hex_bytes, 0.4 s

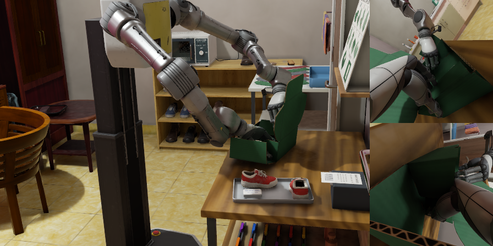R 288 650 1619, 61 68 -40, 51 5 86, 0, tips 18 44 133, 24 58 136, 7 56 133, -12 53 130. L 352 595 1766, 18 93 -31, 50 19 85, 47, tips 9 8 134, 24 -55 134, 6 -54 134, -11 -55 132. Base. Camera 673, -2 30 95, 100 5 0

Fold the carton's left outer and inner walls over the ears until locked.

7FF805801800800800FFF8008008008008008008008008008008008007DE83D8077B57F1838FBF8096BE7C77E98587D67F384E7DD80080C800800800800
